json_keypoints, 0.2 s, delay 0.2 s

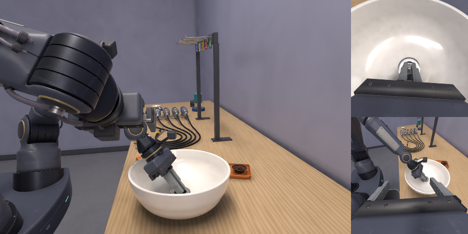R 426 -203 295, 8 86 -51, 100 -10 -1, 110. L 550 -30 46, 55 -26 -80, -42 -91 0, 10. Camera 497 -664 416, 8 97 -23, 99 -9 -5
{"right": {"points": [416.4, -305.8, 356.2, 361.1, -196.8, 295.5, 490.5, -209.4, 294.3]}, "left": {"points": [483.8, 0.7, 141.4, 543.4, -43.3, 45.8, 555.9, -16.5, 45.9]}}

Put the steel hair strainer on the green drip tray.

{"right": {"points": [416.6, -305.9, 356.1, 361.4, -196.9, 295.3, 490.8, -209.4, 294.3]}, "left": {"points": [483.3, 1.6, 137.6, 542.8, -42.5, 42.1, 555.5, -15.5, 42.1]}}
